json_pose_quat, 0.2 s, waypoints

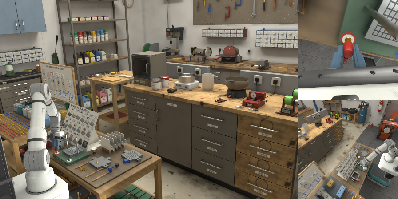R 348 393 81, -15 -6 -99, 38 -93 0, 20. Base. Camera -426 -1359 954, 68 68 -29, 70 -72 -5
{"arm": {"position": [0.348, 0.393, 0.081], "rotation": [0.014, 0.978, 0.192, -0.082], "gripper": 0.020}, "base": [0.000, 0.000, 0.000]}

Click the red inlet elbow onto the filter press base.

{"arm": {"position": [0.348, 0.393, 0.075], "rotation": [0.015, 0.978, 0.192, -0.078], "gripper": 0.000}}
